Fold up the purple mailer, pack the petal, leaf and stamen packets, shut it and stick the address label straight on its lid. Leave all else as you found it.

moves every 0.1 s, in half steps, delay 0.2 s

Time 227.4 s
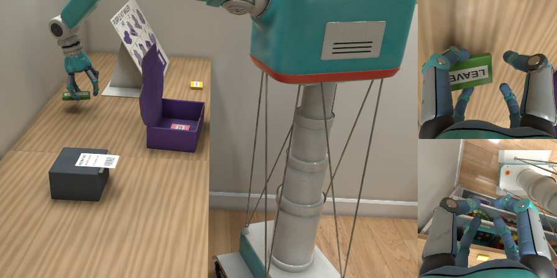C526 R597615702500600500456500410032t500477623i522500623m500522623r478500623e666547716 L413638608525597505555482582065t500538623i541500624m500459624r463500623e449542579

L508426497m500515497
L508414497i485500497
L509412498i484500497m500516497
L508424497i484500496m500517497
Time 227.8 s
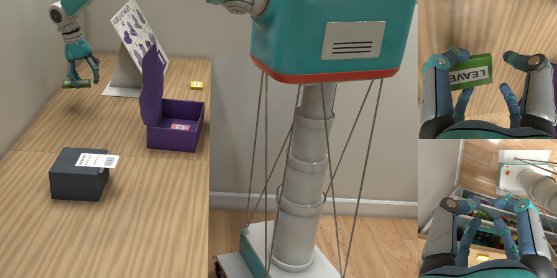C526 R597615702500600500456500410032t500477623i522500623m500522623r478500623e666547716 L414624608525597505555482581065t500538623i541500624m500459624r463500623e453535572

L506440498i483500496m500517496
L503464500m500518496
L502484499i482500496
Lm500519496
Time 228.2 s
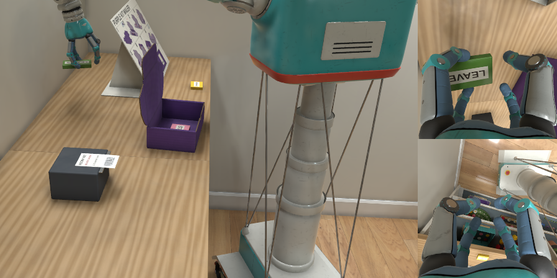C526 R597615702500600500456500410032t500477623i522500623m500522623r478500623e666547716 L415611608525597505555482581065t500538623i540500623m500459623r463500623e455531566

Lm500520496
Li481500495m500520495
Lm500521495
Li480500495
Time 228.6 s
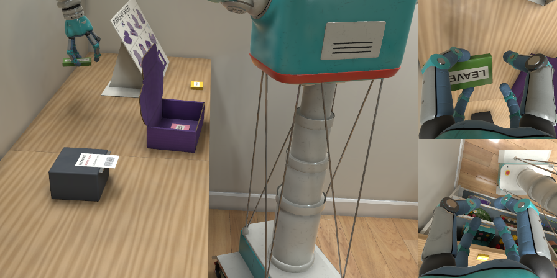C526 R597615702500600500456500410032t500477623i522500623m500522623r478500623e666547716 L415611607525597505555482581065t500538623i540500623m500459623r463500623e456531566

L500498500m500522495
Li479500495
L500498500m500523494
hold
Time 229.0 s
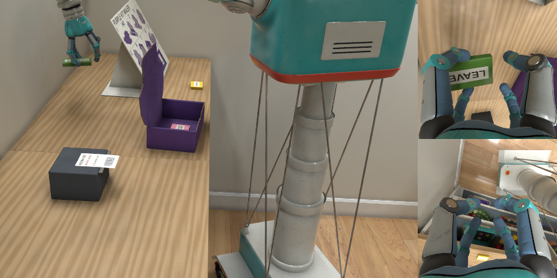C526 R597615702500600500456500410032t500477623i522500623m500522623r478500623e666547716 L415611608525597505555482581065t500538623i540500623m500460623r463500623e455531566

Li478500494m500524494
hold
Lm500525493 B495500505
Li477500494 B485500513
B475500523
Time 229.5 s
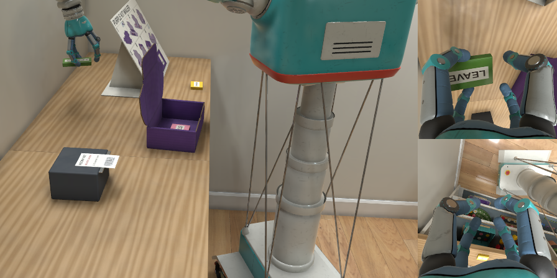C526 R597615702500600500456500410032t500477623i522500623m500522623r478500623e666547715 L415611608525597505555482581064t500538623i540500623m500460623r463500623e456531565

R503494490 L503496488502498499500i476500494m500526493 B465500531
Li476500494 B457501540
R499498498 L500498497i475500493m500527492 B449501550
B443501560
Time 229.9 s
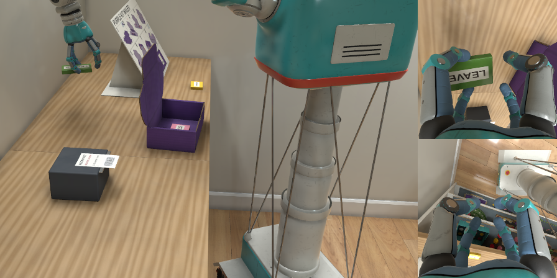C526 R595615691500600500463500407032t500477623i522500623m500522623r478500623e664547707 L421611583525596507548481585064t500538623i540500623m500460623r463500623e466531541

L502496493m500527492 B438501568
R500496497 Li474500493m500528492 B434501575
B433501582
Li473500492m500528491 B434500587
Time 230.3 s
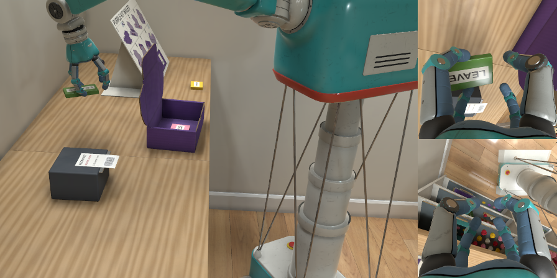C526 R595615667500600500475500403032t500477623i522500623m500522623r478500623e661547692 L436611537524596510537481591064t500538623i540500623m500460623r463500623e488531500

L502498499m500529491 B435500589
B439501586
Li472500492 B445501582
B452501577
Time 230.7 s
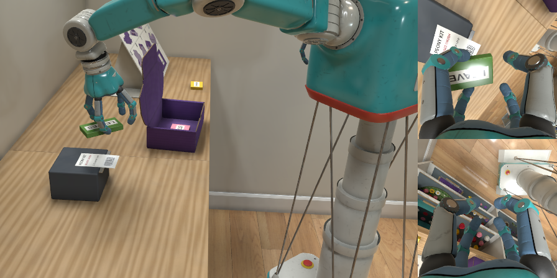C526 R597615640500600500492500400032t500477623i522500623m500522623r478500623e657547676 L462611486522596514521481596064t500538623i540500623m500460623r463500623e518531458

L497498502i471500491m500530490 B458500569
L500496503 B467501558
B477502548
R497500502 L495500504m500531490 B488502536
